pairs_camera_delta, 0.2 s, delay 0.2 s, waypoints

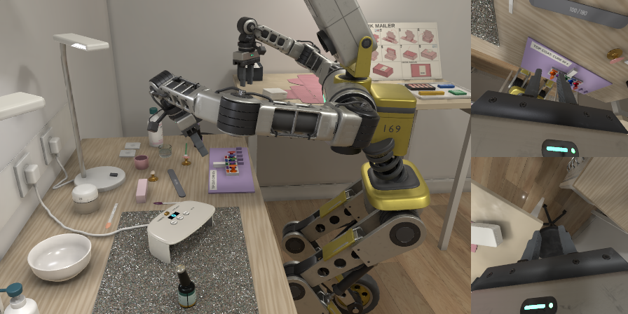R 42 -289 1582, 0 91 41, -62 32 -71, 35. L -95 -21 1151, 44 80 41, -29 -31 91, 31. Base. Camera 1314, 0 -91 -42

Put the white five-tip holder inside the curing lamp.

R: position x=+0 y=+0 z=-1 rotation rx=-0.3 ry=-0.1 rz=+0.1 | L: position x=+6 y=-11 z=+83 rotation rx=+3.5 ry=+7.4 rz=+1.2 | base forward=+0 left=+0 turn_left=+0.0
